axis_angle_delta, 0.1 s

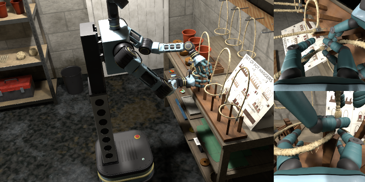R 608 -42 842, 99 8 -9, 8 -100 1, 92, tips 19 -54 131, 19 54 131, -19 55 131, -19 -55 131. L 612 -80 907, 32 -76 -57, -34 46 -82, 18, tips 18 16 131, 19 -18 131, -19 -18 131, -19 16 130. Base. Camera -63 -1539 1931, 11 80 -59, 98 -18 -7

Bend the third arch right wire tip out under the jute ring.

right position: 0.1 0.0 0.2; rotation: 0.97 0.10 -0.23 2.2; gripper: 10.6; thumb: 0.0 0.0 0.0; index: 0.0 1.4 -0.4; middle: 0.0 0.0 0.0; ring: 0.0 0.0 0.0
left position: -0.2 0.1 -1.1; rotation: 0.58 -0.81 0.00 4.1; gripper: 2.4; thumb: 0.0 0.7 0.2; index: 0.0 0.0 0.0; middle: 0.0 -0.1 0.0; ring: 0.0 4.6 -0.1
base: 0.0 0.0 0.0
